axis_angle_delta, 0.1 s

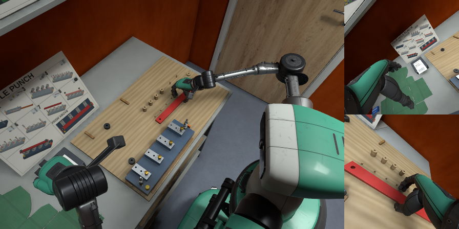R 535 -281 877, 1 0 -100, 100 -7 1, 41, tips 15 19 124, 23 74 125, 7 75 126, -10 40 66, -21 40 59. L 491 338 1221, 0 0 -100, -100 0 0, 96, tips 15 12 123, 21 -106 124, 4 -106 125, -13 -107 122, -28 -104 102. Base. Camera 228 393 1813, 25 -50 -83, -83 -55 8

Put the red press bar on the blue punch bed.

right position: 0.0 0.0 -0.8; rotation: 0.08 -0.99 -0.14 0.1; gripper: 4.1; thumb: 0.0 0.0 0.0; ring: 0.0 0.0 0.0; little: 0.0 0.0 0.0
left position: 0.0 0.0 0.0
base: 0.0 0.0 0.0
